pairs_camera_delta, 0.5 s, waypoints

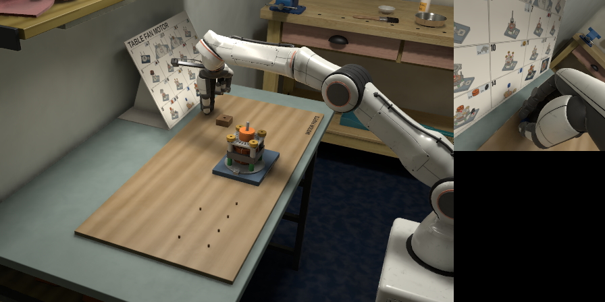R -66 -145 1698, -4 85 53, 2 -53 85, 4, tips 22 53 176, 34 78 178, 8 79 178, -14 58 81, -31 59 74. Base. Camera 766, 4 -86 -50

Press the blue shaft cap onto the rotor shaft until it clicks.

position x=+12 y=-15 z=-42 rotation rx=+0.2 ry=-5.2 rz=-3.1 grip=-4 thumb thumb_x=+0 thumb_y=+11 thumb_z=-3 index index_x=-1 index_y=-5 index_z=-2 middle middle_x=+0 middle_y=-5 middle_z=-2 ring ring_x=+0 ring_y=+2 ring_z=-2 little little_x=+0 little_y=+1 little_z=-2 | base forward=+0 left=+0 turn_left=+0.0
